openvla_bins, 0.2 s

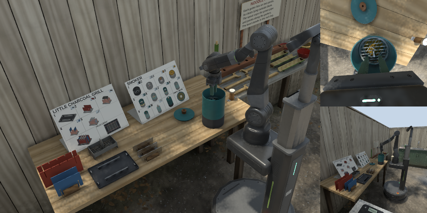R 326 -89 1903, 7 80 60, 58 -53 62, 27. Base. Camera 1331, -8 -80 -60

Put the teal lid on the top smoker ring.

105 109 128 128 128 128 135 128 128 128
